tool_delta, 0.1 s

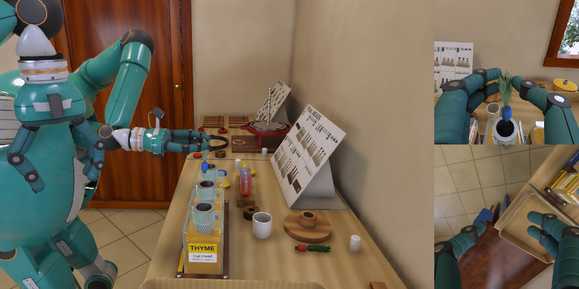R -238 207 434, 1 100 0, 80 -1 60, 58, tips 0 -38 145, 12 37 146, -12 37 147. L -31 254 711, 100 6 -4, -4 0 -100, 13, tips 0 15 144, 12 -15 145, -12 -15 145. Base. Camera 544, 0 34 94, 100 0 0

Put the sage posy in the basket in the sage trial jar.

R500501500t500500500i500500500m500500500 L478502501499507500487t500473484i500520491m500522490 B500500500
